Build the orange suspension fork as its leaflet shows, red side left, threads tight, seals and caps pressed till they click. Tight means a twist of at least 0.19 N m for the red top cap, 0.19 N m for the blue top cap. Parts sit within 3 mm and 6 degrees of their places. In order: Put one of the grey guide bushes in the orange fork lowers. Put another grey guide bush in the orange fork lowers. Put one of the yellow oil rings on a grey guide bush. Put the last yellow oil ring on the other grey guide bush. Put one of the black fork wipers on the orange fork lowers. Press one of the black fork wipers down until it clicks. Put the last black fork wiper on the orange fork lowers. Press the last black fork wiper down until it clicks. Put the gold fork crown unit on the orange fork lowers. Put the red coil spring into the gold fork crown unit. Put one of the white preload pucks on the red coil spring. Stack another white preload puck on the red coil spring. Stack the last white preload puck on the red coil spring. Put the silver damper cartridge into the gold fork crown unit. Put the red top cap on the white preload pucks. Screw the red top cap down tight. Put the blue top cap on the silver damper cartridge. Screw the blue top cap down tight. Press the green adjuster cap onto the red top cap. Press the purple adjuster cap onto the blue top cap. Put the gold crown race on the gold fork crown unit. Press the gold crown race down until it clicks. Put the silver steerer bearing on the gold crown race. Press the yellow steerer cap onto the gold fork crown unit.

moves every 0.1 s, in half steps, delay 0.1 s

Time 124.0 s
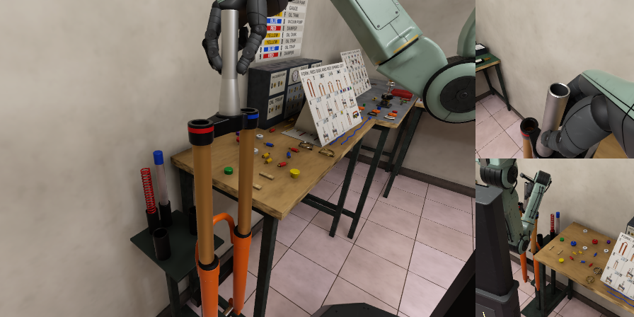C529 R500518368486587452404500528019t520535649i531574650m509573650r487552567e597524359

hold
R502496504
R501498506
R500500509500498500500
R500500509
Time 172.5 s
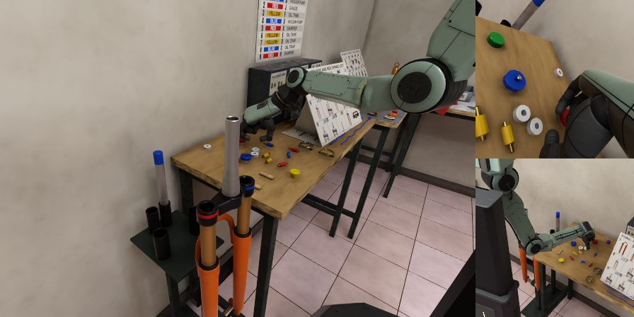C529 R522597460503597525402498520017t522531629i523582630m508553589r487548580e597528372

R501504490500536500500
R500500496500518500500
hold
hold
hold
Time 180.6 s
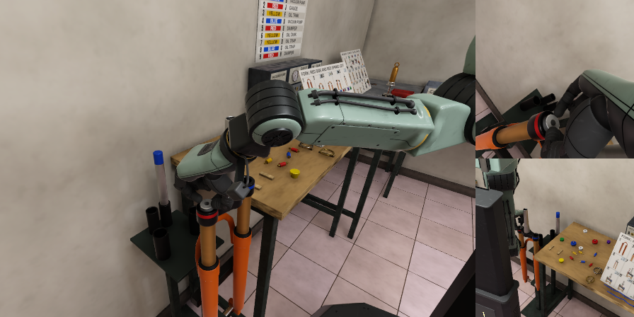C529 R490585354508597525409497541010t522535629i524575631m508554575r486552567e599530349

Ri500501500
Rt500499500
Rt500499500i500502500m500500501r500500501
Rt500496500i499506500m500499506r500498505
Ri499506500m500499507r500497508
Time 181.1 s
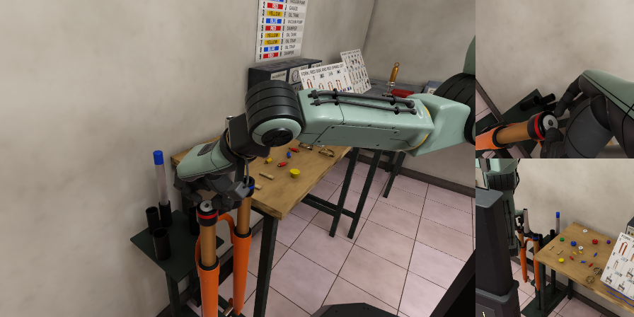C529 R490585354508597525409497541012t522534629i524576631m508554576r486552568e599530349

Rt500498500m500500507r500497508
Rm500500507r500499506
Rm500499506r500500504
Rm499499505
hold
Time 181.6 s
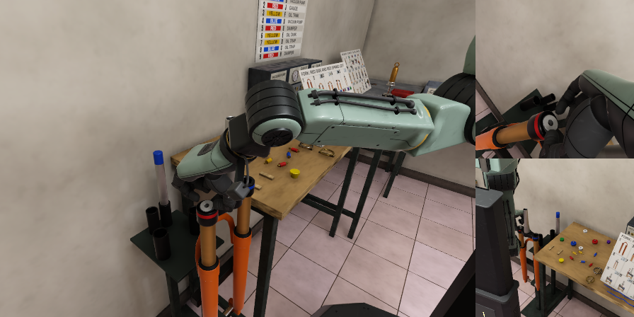C529 R490585354508597524409497541017t522531629i523582631m508553587r487549578e599530349

R500496500m500500501r500500501
R500490500
R500482500
R500470500
R500470500
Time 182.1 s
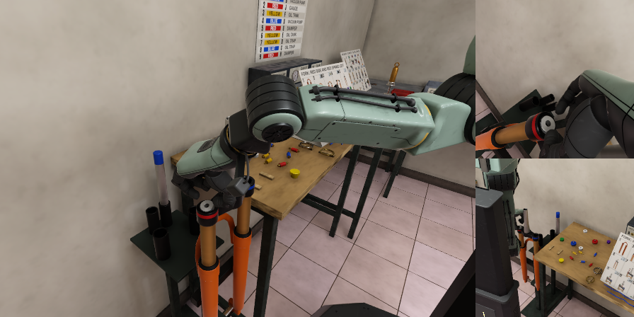C529 R490582354508597524409497541017t522531629i523582631m508552589r487549580e599530349

hold
hold
hold
hold
hold
Rt515508502i500510504m499501507r500499501
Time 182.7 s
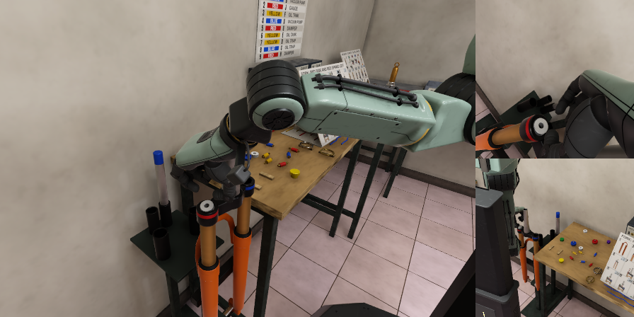C529 R490579354508597524409497541017t522531629i523582631m508552589r487549580e599530349

Rt543528499i500540510m498513537r499501522
Rt556550486i505568500m497564560r496528555
Rt542565469i509568486m498615533r493589555
Rt505567460i510547477m500614491r492619513
Rt492545469i508521484r495592481
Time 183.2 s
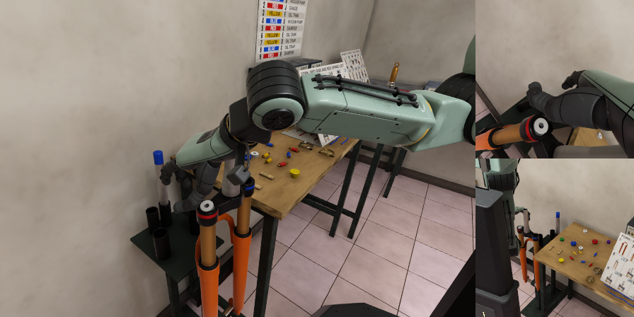C529 R490579354508597524409497541042t585601604i530663625m505661641r479632643e599530349

Rt486523484i504505495m501513490r499530485
Rt492504500i502495505m500489509r500502498
Rt493491513i502485513m500438526r502466519
Rt488482520i502472521m501387496r506408509
Rt479476519i503476516m501391447r508386461
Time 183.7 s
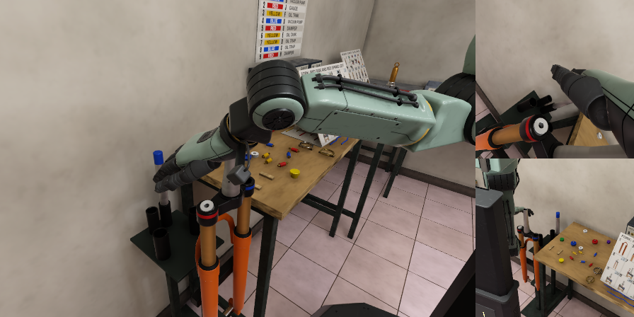C529 R490579354508597524409498541000t566614602i536653633m507610651r481623644e599530349

Rt476481512i501478512m500437432r506420432
Rt483488506i500490505r503475441
Rt493497499i500494503m500499487
Rt498497500i500498501m500500492r500502492
R499498498m500501494r500501497
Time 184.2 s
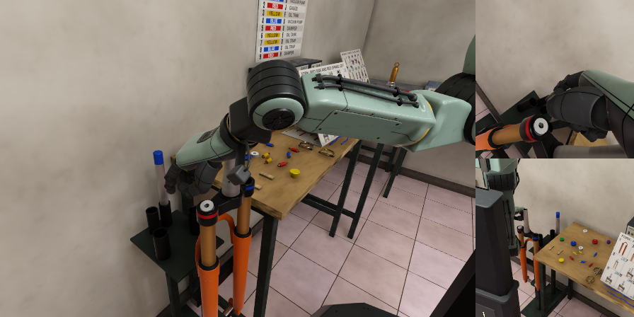C529 R490579354508597525409497541000t542596612i537632645m507548581r487545573e599530349

R500486487498508501500
R500476470496520502500
R501482461493534504500
R504494457489544506500
R509498461489548506500
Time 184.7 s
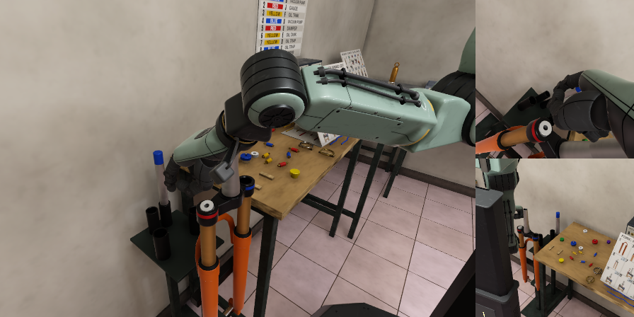C529 R490575347510598519418497558000t541593613i537632645m507548577r487546571e595529347

R512498467489550506500
R514500472490552507500
R515500478491550509500
R514500483493550508500
R513500482493550508500
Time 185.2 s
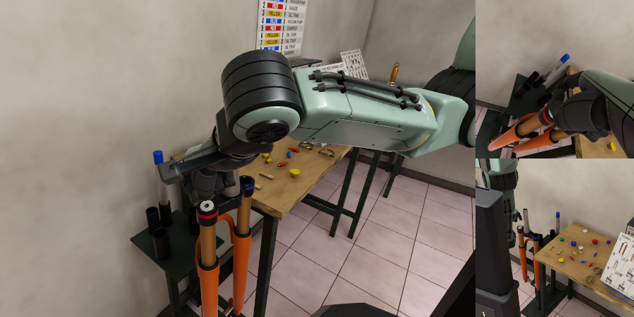C529 R494575338506600504460498592000t541593613i537632645m507548577r487546571e586527342

R513504482494548510500
R510506481496544509500
R507504487497526504500
hold
hold
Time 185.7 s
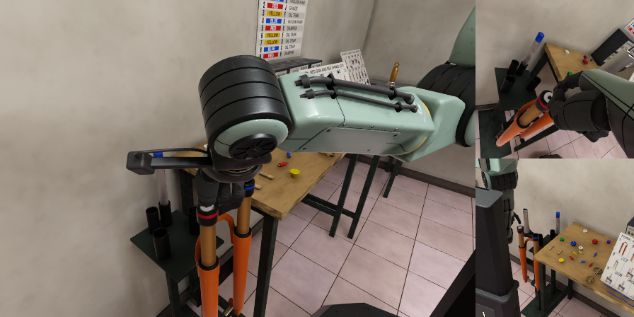C529 R496576333500600500490500599000t541593613i537632645m507548577r487546571e582526339

R501500502500500500500
R500500500
hold
hold
hold
R501516502
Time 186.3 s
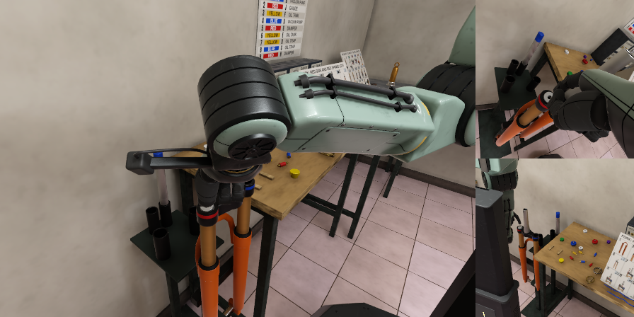C529 R496576333500600500490500599000t541593613i537632645m507548577r487546571e582526339

R499532503
R499532503
R500524500
R502520499
R500518500
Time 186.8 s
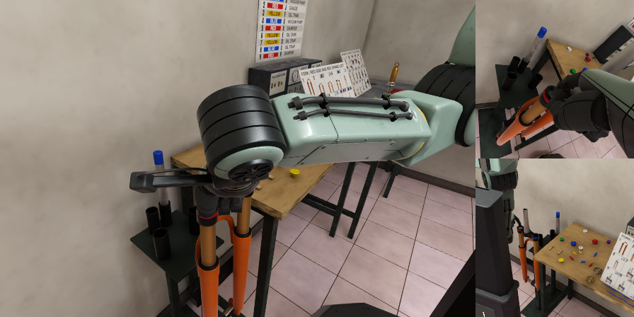C529 R496583334500600500490500599000t541593613i537632645m507548577r487546571e582526339

R501522502
R501520502
R500496500
R500468500
R500454500
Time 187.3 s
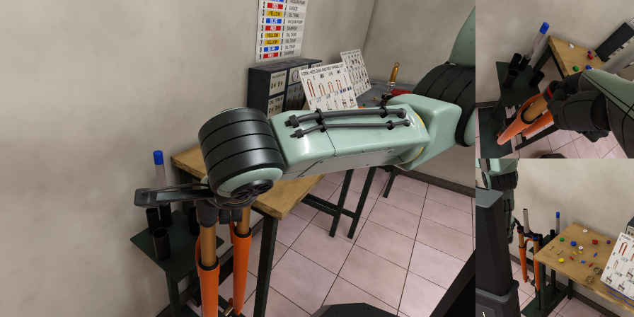C529 R496585334500600500490500599000t541593613i537632645m507548577r487546571e582526339

R503452501
R514460501
R526472502
R520484503
hold
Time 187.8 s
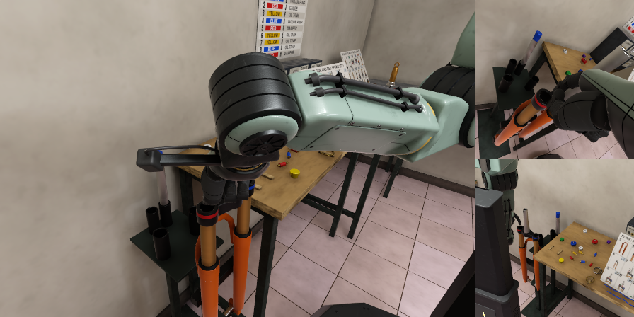C529 R500575334499600500489500599000t541593613i537632645m507548577r487546571e585527340

hold
R499502498
hold
hold
hold
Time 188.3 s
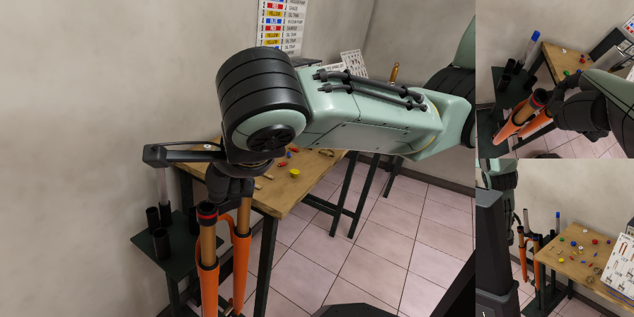C529 R500575334500600500490500599000t541593613i537632645m507548577r487546571e585527340

hold
hold
Rt500498503i499500501
Rt498482518i494498502m500501502
Rt491445536i489496503m501502506r500500503
Rt486414532i488494503m501502509r500501505
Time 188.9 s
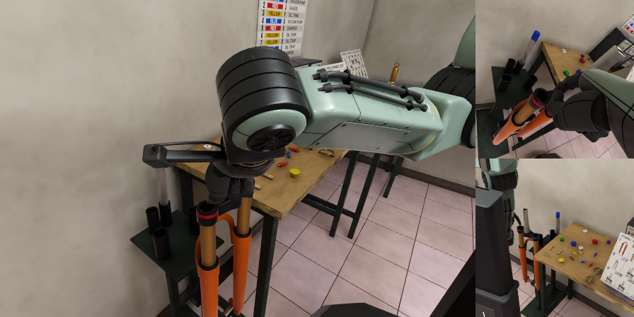C529 R500574334500600500489500599000t540583625i533631646m507549579r487546571e585527340

Rt483418515i489494502m501501507r500502507
Rt486447499m500502506
Rt492475495m500502504r500502504
Rt496490497
Rm500501501
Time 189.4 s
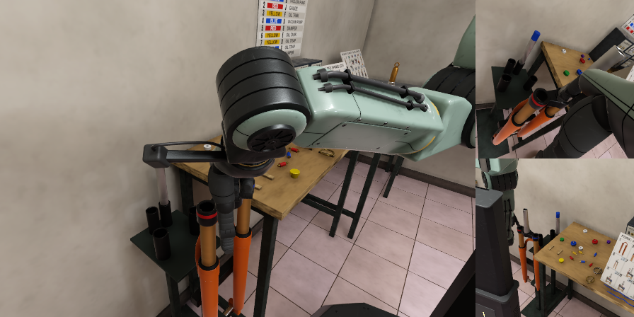C529 R500574334500600500489500599079t521490648i520624649m508552589r487548579e585527340

hold
hold
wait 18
R516498496496500502500t500507502i499498501
R533496494494500506500t500510501i499495501
R543504500493502508500t500512501i500492501
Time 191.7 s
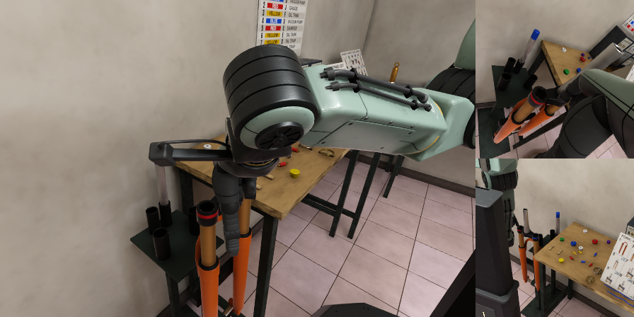C529 R503574333498600498489502599075t519493649i519621649m508552590r487548580e589528341

R548514508491502509500t500511500i500491500
R547518520489502508500t500511500i500490500
R545518533489502508500t500510500i500490500
R542516552490500507500t500510496i500490500
R541512569491500505500t501511489i500490494
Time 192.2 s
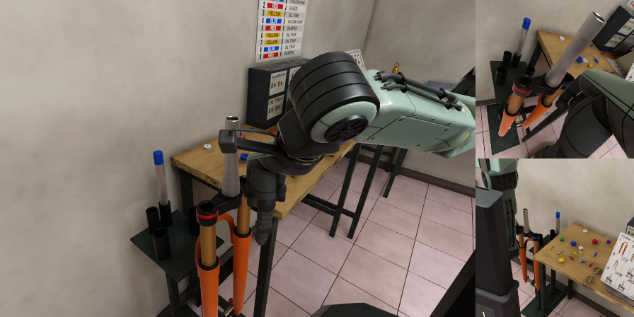C529 R516578340490599488490511599049t520510648i520605650m508552590r487548580e608531351

R536508583493500504500t502510484i501490488
R529506591495498503500t501506487i502491484
R521502589497498499500t501506490i502491486
R515500587501498497500t501507495i502491492
R510502590503498496500i501491497
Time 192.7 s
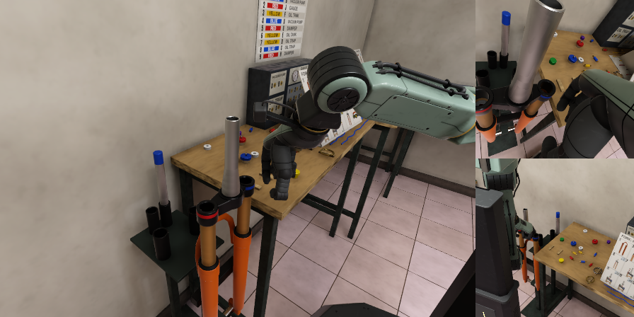C529 R523580364489598482488516598027t522524629i522587630m508552590r487549580e622530353

R505502597504496495500t500502499i500497500
R502502601507496492500i500497500
R500502602509496491500
R496502602510496490500t500504500
R493504601510496490500
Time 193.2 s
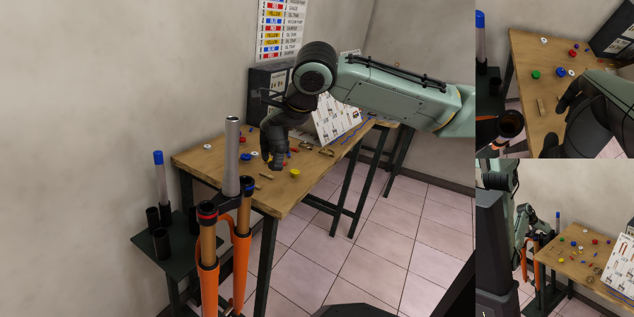C529 R525580389496599485486514598022t522526628i523582630m508552590r487549580e620530350

R491506601512496489500t501500500
R491510601514496488500t501502499i501496499m500500498r500500498
R490512599515494485500t500501500i500500501m500501500r499500500
R487516598515494485500t500502500i500498500m500500499r500500499
R486522596515494485500i500502501m500500501r500500501
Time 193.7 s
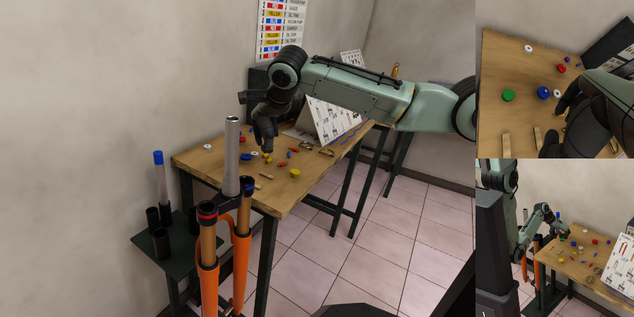C529 R523583417508600495482507598017t523530628i523580630m508553589r486548579e607531353

R487530593514494483500i500501500
R489538593515496485500
R491544589514496488500
R496546577510496490500
R500544564507496492500
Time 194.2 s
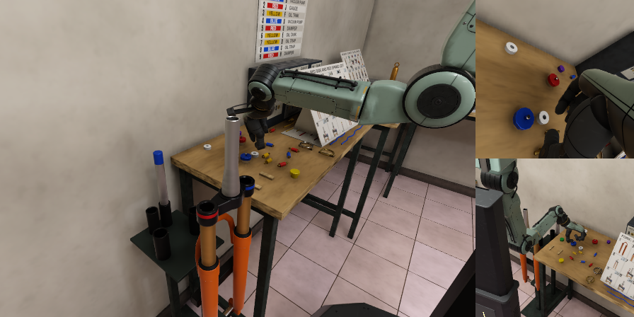C529 R522594445523597506478499597017t523531628i523582631m508553589r487549580e591528365

R499528537
hold
hold
hold
R500500500
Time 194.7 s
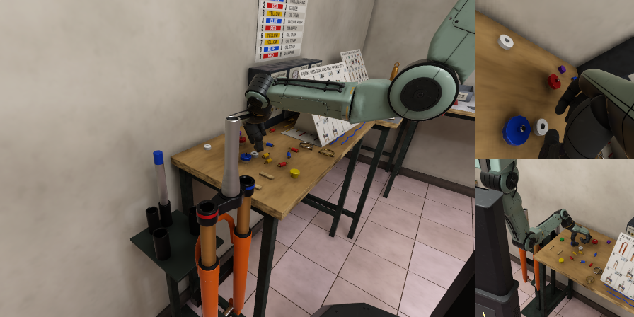C529 R522598449525597508477498597017t523531628i523582631m508553589r487549580e588527367

hold
R499502503
hold
hold
hold
R501514502
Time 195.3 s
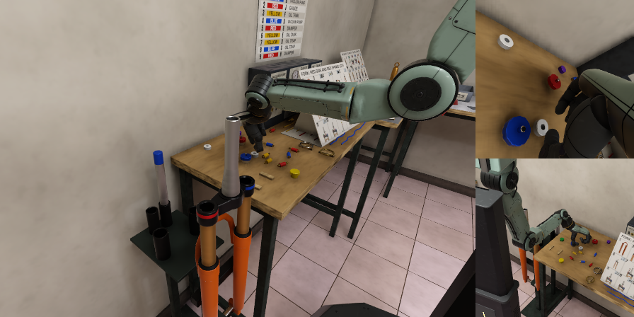C529 R522598450525597508477498597017t523531628i523582631m508553589r487549580e588527368

R501528502
R503534501
R502532499
R502520499
hold
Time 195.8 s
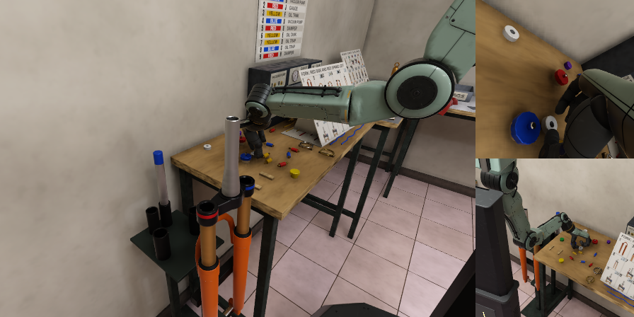C529 R522605450525597508477498597017t523531628i523582631m508553589r487549580e587526369

hold
hold
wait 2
R499498498
hold
hold
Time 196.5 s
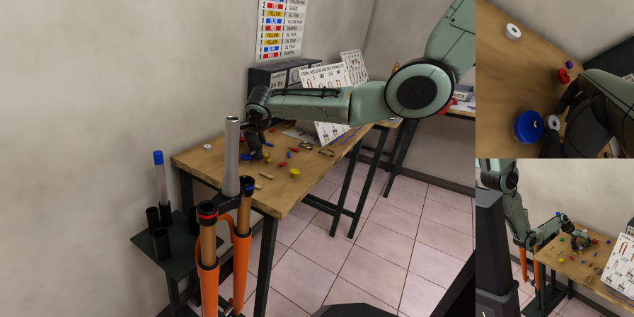C529 R522606450525597508476498597017t523531628i523582631m508553589r487549580e587527368

hold
Rt499503500i500496500
Rt499505500i500495500
Rt500504500i501495500
Ri501495500
Rt500502500i500495500
Rt500498500i500499500
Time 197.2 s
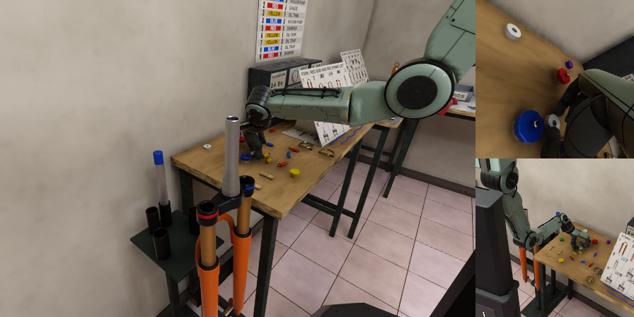C529 R522605450524597508477498597010t522535629i524576631m508553589r487549580e587526368

Rt500500499i500498498m500500499r500500499
Rt501503498i501496497m500500496r500500496
Rt501506498i501494497
Ri501494498m500500496r500500496
Rt500505498i501493498m500500496r500500497
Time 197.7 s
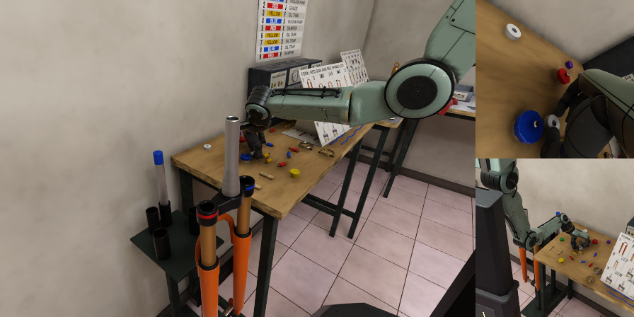C529 R522605450524597508476498597010t523535629i524575630m508553586r487549576e587526368

R500498500m500500496r500500497
R500488500m500500496r500500497
R500478500m500500496r500501497
R502478499
Rm500500497r500501497
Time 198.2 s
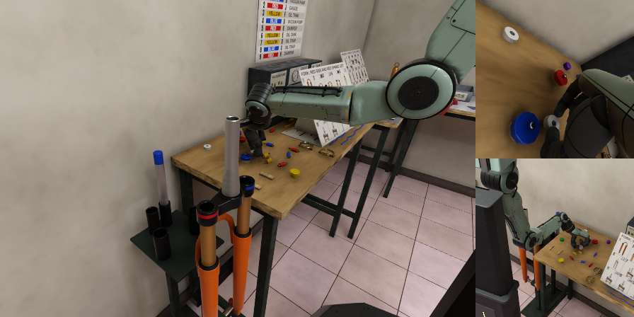C529 R522602450524597508477498597010t523535629i524575631m508553579r487549571e588527368

hold
Rm500501498r500501498
hold
R490486503502500499500m500501499r500502499
R475460509504498500500
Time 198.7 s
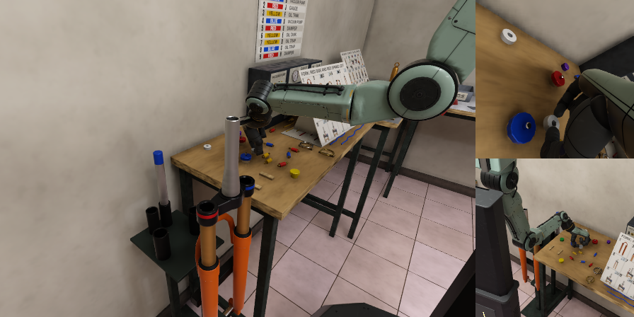C529 R522601450525597508477498597010t523535629i524575631m508554576r487551568e588527368

R459436508506496499500
R446424502504494495500
R440424482502490492500
R443434453500488487500
R453454425495488482500
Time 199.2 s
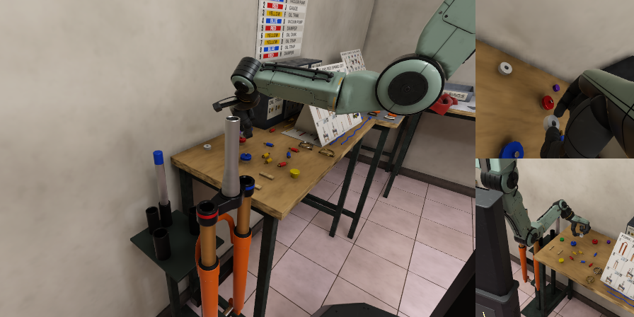C529 R509583448528595514470495595010t523535629i524575631m508554576r487552568e580524369

R463478406491488480500
R472494397491486482500
R475500395488484486500
R475500395488484491500
R469496396489484497500
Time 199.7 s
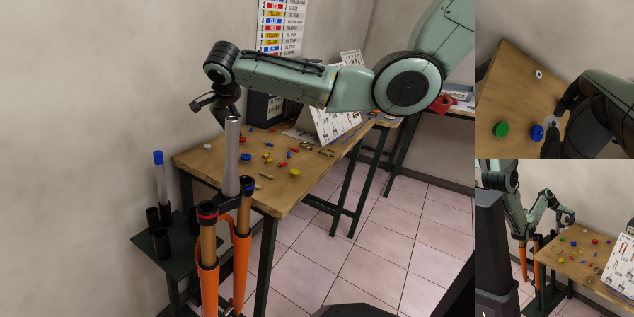C529 R500578422540591512457507590010t523535629i524575631m508554576r487552568e576524362

R464488399489482501500
R457480403490482507500
R456474406492482511500
R456472406492482515500
R459472404493484517500
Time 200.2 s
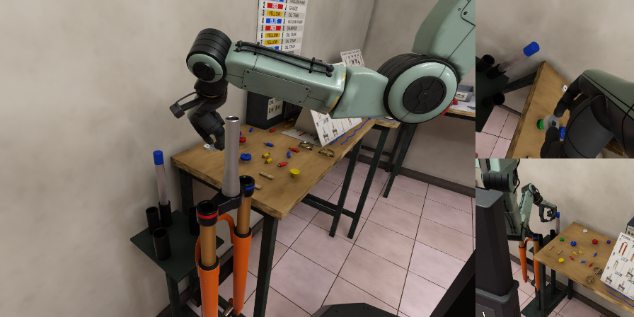C529 R490573397534593512443510582010t523535629i524575631m508554576r487552568e576524356

R466478403495486516500
R479492398497488515500
R496508395499492514500
R514526404503494510500
R531542418505496504500
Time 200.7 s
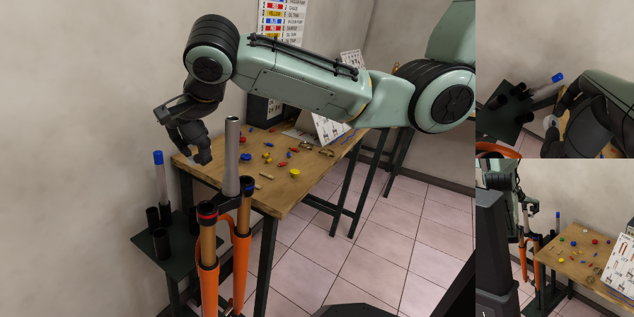C529 R482570366517597514432501573010t523535629i524575631m508554576r487552568e581526348

R538548436505498502500
R538544457506500499500
R526530477504500498500
R511514492
hold
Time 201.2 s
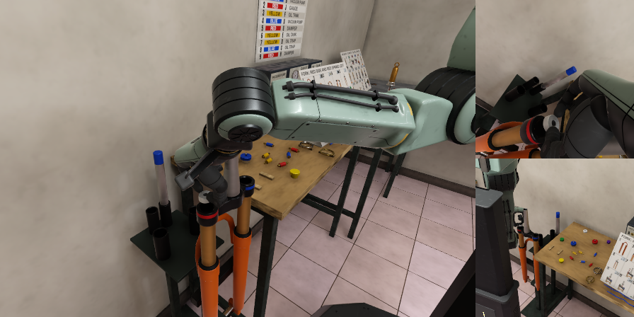C529 R490580354517597520431497572010t523535629i524575631m508554576r487552568e588528346

Rt499505498
hold
hold
hold
hold
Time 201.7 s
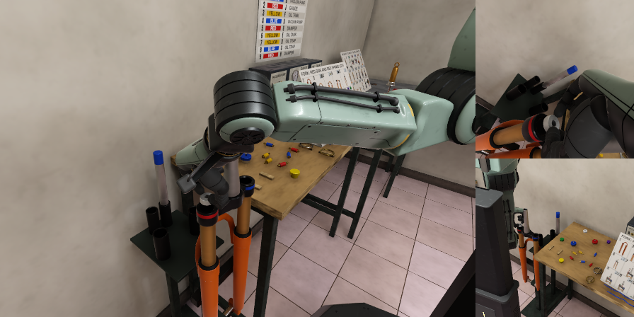C529 R490581354517597519431498572010t522535629i524575631m508554576r487552568e588528346

hold
R502510499
R501518497
R501516497
R500512500
R500508500
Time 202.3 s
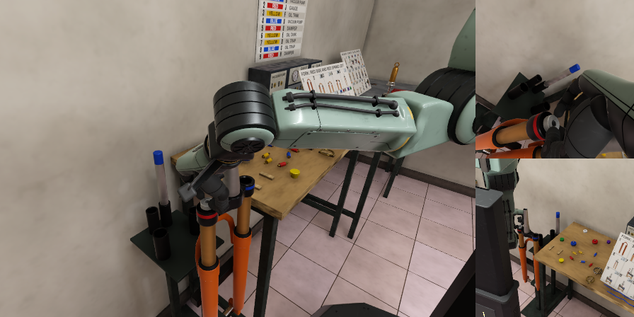C529 R491584353517597519431498572010t522535629i524575631m508554576r487552568e588528346

R500506500
hold
hold
hold
Rt500503499i501496499
Rt499500500i500499500
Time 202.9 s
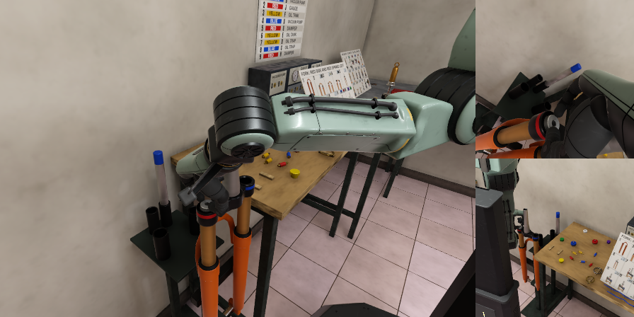C529 R491585353517597519431498572010t522535629i524575631m508554576r487552568e588528346

Rt500499500i500501500
hold
Rt501498500i500502500m500500501r500500501
Rt500495500i499506500m500499506r500498505
Rt500496499i499506499m500498509r500497508
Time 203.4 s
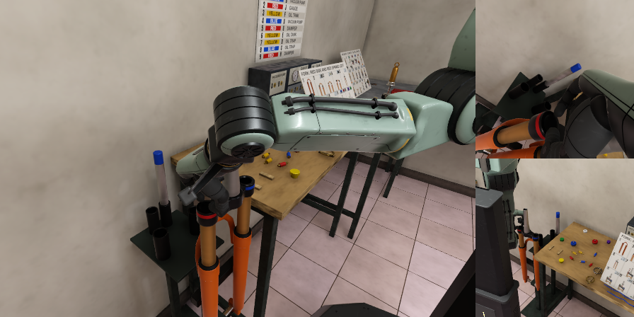C529 R491585353517597519431498572013t522533629i524576631m508554577r487552568e588528346

Rt500499499m500498509r500497508
Rt500501500m500500507r500499506
Rr500500504
Rm500501503r500500502
R500498500
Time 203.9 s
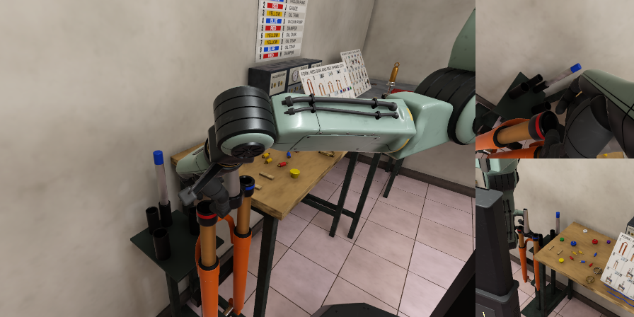C529 R491585353517597519431498572017t522531629i523582630m508552589r487549579e588528346

R500496500
R500492500r500500501
R500482500
R500468500
R500470500
